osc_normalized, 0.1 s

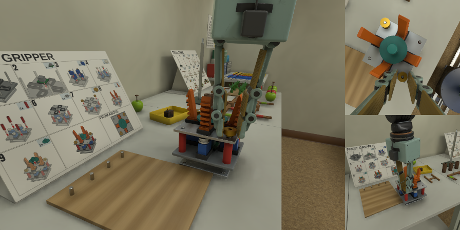R 647 -280 131, 2 -7 -100, -99 10 -3, 30. Base. Camera 758 120 278, 3 -95 -31, -100 -3 2

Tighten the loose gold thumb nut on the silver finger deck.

[0.002, 0.001, -0.001, -0.006, 0.018, 0.249, 0.66, 0.000, 0.000, 0.000]
